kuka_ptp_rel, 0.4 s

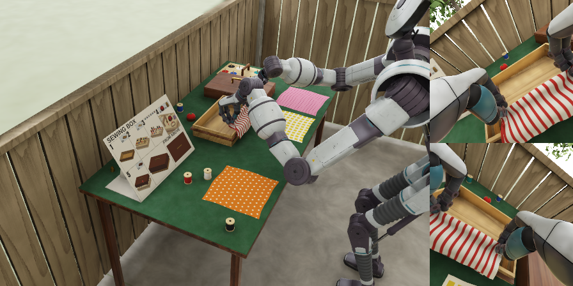R joints 70 31 -46 103 26 -86 46, 786 -112 97, -1 -1 -100, 100 0 -1, 0, tips 26 55 152, 30 73 153, 10 62 155. L joints 62 16 -30 100 14 -91 31, 803 84 97, -1 0 -100, -100 0 1, 0, tips 21 -42 152, 30 -57 153, 10 -56 152. Torso joints 451. Base. Camera 118 1625 1158, 36 -73 -58, -89 -45 1

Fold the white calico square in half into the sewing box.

R: PTP_REL {A1 1.59, A2 -1.37, A3 -0.99, A4 -5.46, A5 0.08, A6 3.29, A7 -1.38}
L: PTP_REL {A1 1.70, A2 -1.09, A3 -0.14, A4 -5.61, A5 -0.08, A6 3.55, A7 -1.16}
